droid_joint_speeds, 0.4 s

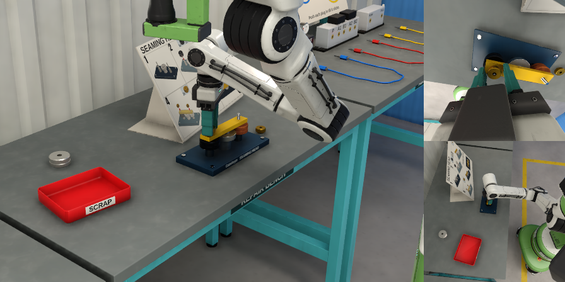R joints -62 -45 88 125 50 -113 -6, 553 -346 100, 0 0 -100, 10 -100 0, 40. Torso joints 483. Base. Camera 28 1107 797, 30 -85 -43, -94 -34 1

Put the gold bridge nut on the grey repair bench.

[0.00, -0.01, 0.00, 0.00, 0.00, 0.00, 1.95, 0.58, -0.001, 0.000, 0.000, 0.000]
